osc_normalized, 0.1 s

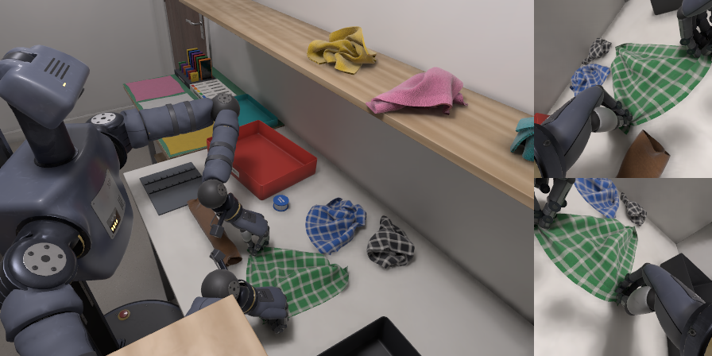R 471 -170 814, 1 0 -100, 95 30 1, 0, tips 18 46 121, 23 55 125, 4 51 123, -13 51 122, -28 53 109. L 450 29 824, 0 0 -100, -100 6 0, 0, tips 13 -42 125, 24 -46 124, 6 -51 127, -10 -43 56, -22 -42 51. Base. Camera 425 -609 1588, 7 78 -62, 100 -8 1

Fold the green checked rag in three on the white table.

[0.007, -0.001, 0.035, 0.002, -0.006, -0.015, 1.00, 0.000, 0.000, 0.000, 0.000, 0.000, 0.000, 0.000, 0.000, 0.000, 0.000, 0.000, 0.000, 0.000, 0.000, 0.000, 0.008, 0.007, 0.033, 0.003, -0.015, 0.007, 1.00, 0.000, 0.000, 0.000, 0.000, 0.000, 0.000, 0.000, 0.000, 0.000, 0.000, 0.000, 0.000, 0.000, 0.000, 0.000, 0.000, 0.000, 0.000]
